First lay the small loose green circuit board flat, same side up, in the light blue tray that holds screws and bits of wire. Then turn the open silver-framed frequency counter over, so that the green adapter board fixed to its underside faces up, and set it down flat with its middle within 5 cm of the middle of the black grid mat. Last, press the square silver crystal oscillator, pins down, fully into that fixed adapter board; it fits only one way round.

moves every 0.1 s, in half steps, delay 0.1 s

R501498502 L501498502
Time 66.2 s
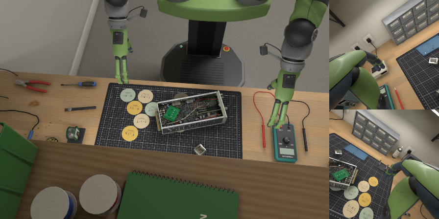C564 R459699391500600500489500401118t515472641i523610644m506610644e456589496 L580700348500600500511500599118t515527641i523390644m506390644e616598451

Ri499500500m500498500
Ri497500500m499475497
Ri495500500m498442479
Ri494500500m500432451
Ri495500500m502453449
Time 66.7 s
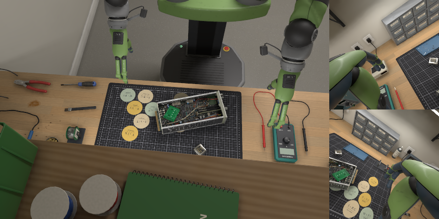C564 R459699391500600500489500401094t515472641i518610644m504552621e456589496 L580700348500600500511500599118t515527641i523390644m506390644e616598450

Rm502481462
hold
Rm500499492
Rt500501500i500499500
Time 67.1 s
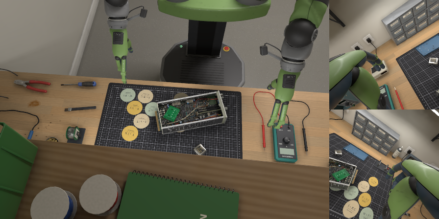C564 R459699391500600500489500401085t515472641i515610644m506534582e456589496 L580700348500600500511500599118t515527641i523390644m506390644e616598450

R508502498500494500500t500506502i500494500
R519510492500486500500t500511502i500488500
R528518485500478500500t500511504i500488500
R532522480500472500500t500512501i500488500
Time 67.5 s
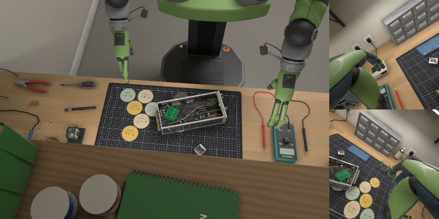C564 R461700390500600500496500400069t515482644i515599644m506534581e455590494 L580700348500600500511500599118t515527641i523390644m506390644e616598450

R536524478500468500500t500510500i500488500
R539526476500464500500t500505498i500488500
R544528476501462502500t500504499i500488500
R547530474501462502500t500506501i500488500
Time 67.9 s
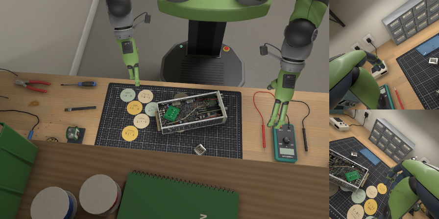C564 R468705385499600501517501401055t515490645i515584644m506534581e450595487 L580700348500600500511500599118t515527641i523390644m506390644e616598450

R546530472501462502500t500508499i500494500
R546528472500462500500t500508499i500495500
R545528473502460499500t500506500i500497500
R545528473501460497500t500510501
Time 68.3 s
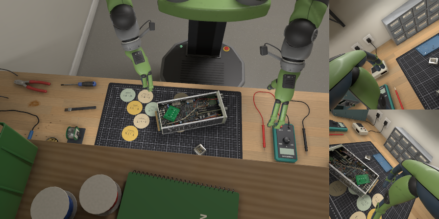C564 R477712380498600502543502410040t515500645i515576644m506534581e444603479 L580700348500600500511500599118t515527641i523390644m506390644e616598451

R545528473502462499500t500504501i500495499m500500499
R545528473500462500500t500504501i500493499m500500496
R547528474500462500500t499503500i499500500m500499500
R546530475500462500500t499504501i500499500m500499499
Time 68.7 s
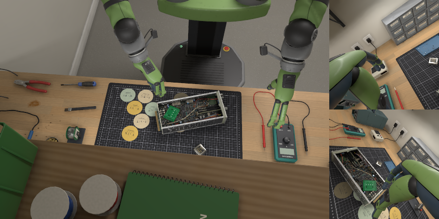C564 R484716375498600502561503421033t516505646i515570643m506534579e437613470 L580700348500600500511500599118t515527641i523390644m506390644e616598451

R545532473500462500500t499502500i500504501m500499502
R545532473500462500500
R545534473500462500500
R541538475501464502500i500501500
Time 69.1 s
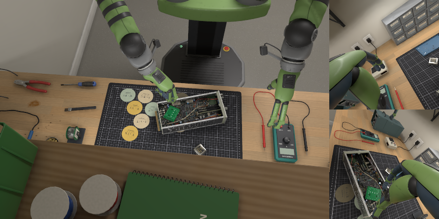C564 R492723370497600502578503438034t515505646i515574644m506534580e434625460 L580700348500600500511500599118t515527641i523390644m506390644e616598451

R538544477501468502500
R533550482500474500500
R525548487500480500500
R513544495
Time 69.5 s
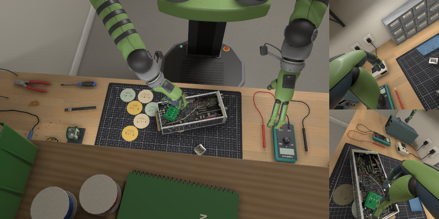C564 R498732366496600502589504454034t515505646i515574644m506534580e435636451 L580700348500600500511500599118t515527641i523390644m506390644e616598451

R506530499
hold
R501502502
hold
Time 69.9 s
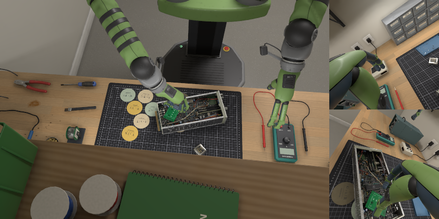C564 R499735366496600502589504454034t515505646i515574644m506534580e435639449 L580700348500600500511500599118t515527641i523390644m506390644e616597451

hold
hold
hold
R501496502
R502496504
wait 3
R499508503
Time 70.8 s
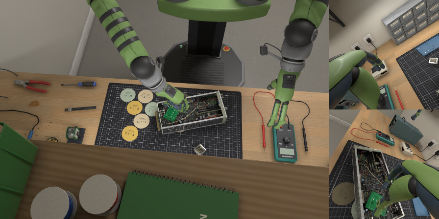C564 R499735366496600502589504454034t515505646i515574644m506534580e435638449 L580700348500600500511500599118t515527641i523390644m506390644e616598451

R497522504
R498536505
R498542505
R500534504499498498500
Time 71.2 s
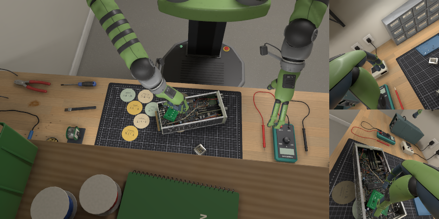C564 R499741366496600502589504454034t515505646i515574644m506534580e435641448 L580700348500600500511500599118t515527641i523390644m506390644e616598451

R499524503
R501514502
R501512502500500500500
R501512502
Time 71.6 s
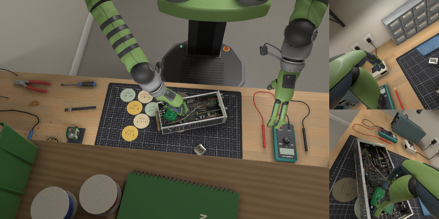C564 R498744366497600501589503455034t515505646i515574644m506534580e434644447 L580700348500600500511500599118t515527641i523390644m506390644e616598451

R501514502
R501512502t499502500
hold
Rt499503500i500503501
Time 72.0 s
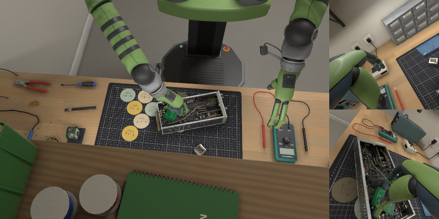C564 R499745366498600501589503455032t516506646i515572643m506534580e434645447 L580700348500600500511500599118t515527641i523390644m506390644e616598451

Ri500504501
hold
Rt499503500i500503501
R499506503t499504501i500499501m500499500
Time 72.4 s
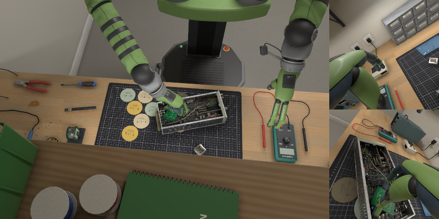C564 R499745366498600501589502455031t516507646i515572643m506534580e433645447 L580700348500600500511500599118t515527641i523390644m506390644e616598450

R499502503t499508501i500494499m501499497
Rt500513502i501489498m501500496
Rt500513502i501489498m501500496
Rt500513501i501488498m500500496
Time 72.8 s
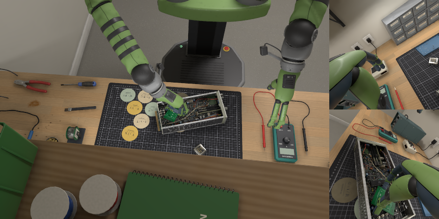C564 R499745366497600501589503455024t516513647i516569643m507535578e434645447 L581700348500600500511500599118t515527641i523390644m506390644e616598451

Rt499511501i500489498m500500496
Rt499511501i500489498m500500496
Rt499510500i500488497m500500496
hold
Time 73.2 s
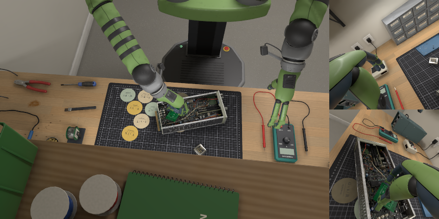C564 R499745366497600502589503455018t516519648i515568643m506536576e434644447 L581700348500600500511500599118t515527641i523390644m506390644e616598451

Rt500509500i501487497m500500496
Rm501500496
hold
R493502504t499506500m500500496
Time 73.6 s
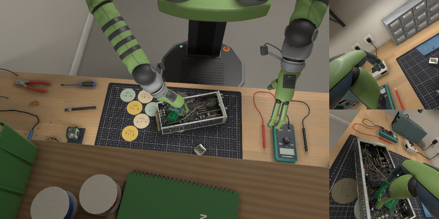C564 R499745366497600502589503455015t516522647i516567643m507537573e434644447 L581700348500600500511500599118t515527641i523390644m506390644e616598451

hold
R493500504m500500496
R492498502
R492496502m501500497
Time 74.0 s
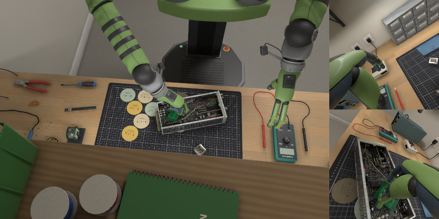C564 R499745366497600502589503455014t516523647i516567643m506537570e434644447 L580700348500600500511500599118t515527641i523390644m506390644e616598451

R494494501t500504500
R495494503t500501500i500492498
R496492502t500499500i500495499m500498498
R496490502t500501500i500494498
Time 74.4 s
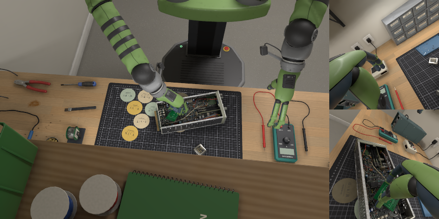C564 R499744367497600502589503455013t516523647i516565643m507537570e434644447 L580700348500600500512500599118t515527641i523390644m506390644e616598451

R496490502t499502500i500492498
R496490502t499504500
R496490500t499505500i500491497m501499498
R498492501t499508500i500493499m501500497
